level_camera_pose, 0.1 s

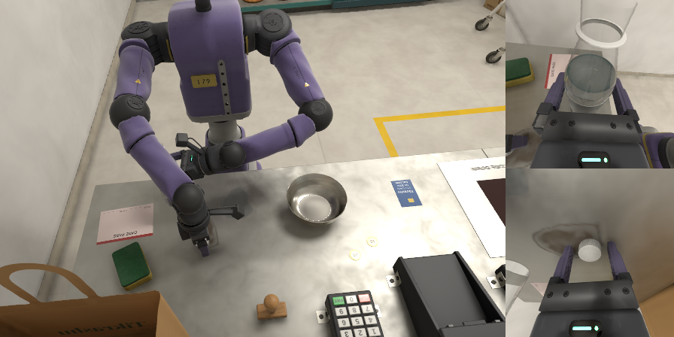R -160 751 408, 0 100 0, 32 0 -95, 52. L -250 649 549, -97 26 -2, -2 0 100, 68. Camera 766, -4 76 64, 100 5 0
R460688352500600500532500405052 L438662387403526498498500600068

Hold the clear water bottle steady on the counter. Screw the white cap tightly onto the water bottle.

hold
